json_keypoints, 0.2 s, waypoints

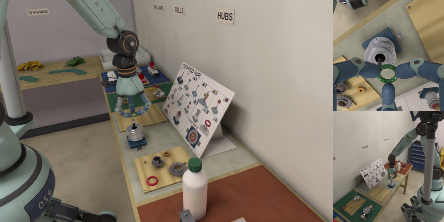R 285 229 113, 0 1 -100, 67 74 1, 24, tips 0 -21 133, 17 9 132, -17 10 133. Base. Camera 426 -438 490, -3 87 -48, 100 0 -6
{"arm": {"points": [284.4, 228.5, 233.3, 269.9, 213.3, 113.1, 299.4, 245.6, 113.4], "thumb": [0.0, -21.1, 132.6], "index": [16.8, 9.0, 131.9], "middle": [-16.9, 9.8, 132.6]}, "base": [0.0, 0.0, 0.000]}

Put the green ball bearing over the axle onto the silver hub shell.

{"arm": {"points": [283.0, 216.6, 218.3, 273.0, 205.7, 98.3, 292.5, 227.3, 98.3], "thumb": [0.0, -17.4, 130.8], "index": [12.5, 7.4, 129.8], "middle": [-12.1, 6.7, 129.9]}, "base": [-0.4, 0.3, 0.000]}
